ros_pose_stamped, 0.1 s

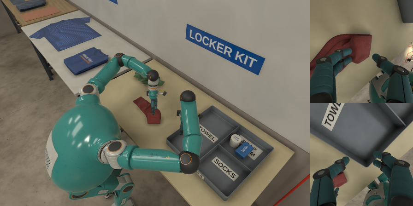R 482 -213 952, 0 0 -100, -64 -77 0, 56, tips 0 -37 145, 12 36 147, -12 36 146. L 431 52 879, -16 -28 -95, -52 -79 33, 48, tips 0 35 145, 12 -30 147, -12 -30 147. Base. Camera 38 -748 1856, 31 62 -72, 88 -48 -3
right_pose: {position: {x: 0.4825, y: -0.2126, z: 0.9521}, orientation: {x: -0.939, y: 0.343, z: -0.001, w: 0.001}}
right_gripper: {position: 0.0558}
right_thumb: {thumb_x: 0.0000, thumb_y: -0.0371, thumb_z: 0.1454}
right_index: {index_x: 0.0115, index_y: 0.0358, index_z: 0.1468}
right_middle: {middle_x: -0.0115, middle_y: 0.0358, middle_z: 0.1464}
left_pose: {position: {x: 0.4313, y: 0.0522, z: 0.8786}, orientation: {x: 0.945, y: -0.281, z: -0.039, w: 0.161}}
left_gripper: {position: 0.0481}
left_thumb: {thumb_x: 0.0000, thumb_y: 0.0349, thumb_z: 0.1454}
left_index: {index_x: 0.0115, index_y: -0.0304, index_z: 0.1468}
left_middle: {middle_x: -0.0115, middle_y: -0.0303, middle_z: 0.1469}
base: {forward: 0.0000, left: 0.0000, turn_left: 0.000}

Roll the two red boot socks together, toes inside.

right_pose: {position: {x: 0.4826, y: -0.2126, z: 0.9519}, orientation: {x: -0.939, y: 0.343, z: -0.001, w: 0.001}}
right_thumb: {thumb_x: 0.0000, thumb_y: -0.0371, thumb_z: 0.1455}
right_index: {index_x: 0.0115, index_y: 0.0360, index_z: 0.1469}
right_middle: {middle_x: -0.0115, middle_y: 0.0365, middle_z: 0.1461}
left_pose: {position: {x: 0.4227, y: 0.0340, z: 0.8802}, orientation: {x: 0.955, y: -0.296, z: -0.002, w: 0.032}}
left_gripper: {position: 0.0629}
left_thumb: {thumb_x: 0.0000, thumb_y: 0.0402, thumb_z: 0.1456}
left_index: {index_x: 0.0115, index_y: -0.0402, index_z: 0.1466}
left_middle: {middle_x: -0.0115, middle_y: -0.0401, middle_z: 0.1466}
